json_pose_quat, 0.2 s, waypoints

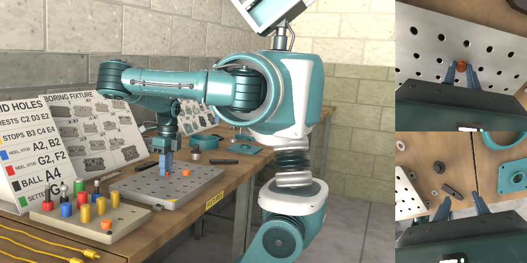R 331 -340 166, 0 0 -100, 0 -100 0, 50. L 352 46 40, 0 0 -100, 0 -100 0, 23. Base. Camera -266 1133 431, 42 -89 -20, -90 -44 6
{"right": {"position": [0.331, -0.340, 0.166], "rotation": [0.001, 1.000, 0.000, -0.002], "gripper": 0.050}, "left": {"position": [0.352, 0.046, 0.040], "rotation": [0.001, -1.000, 0.002, 0.000], "gripper": 0.023}, "base": [0.000, 0.000, 0.000]}

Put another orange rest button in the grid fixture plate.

{"right": {"rotation": [-0.001, 1.000, 0.000, 0.000]}, "left": {"rotation": [0.001, -1.000, -0.002, 0.002], "gripper": 0.034}, "base": [-0.001, 0.000, 0.000]}
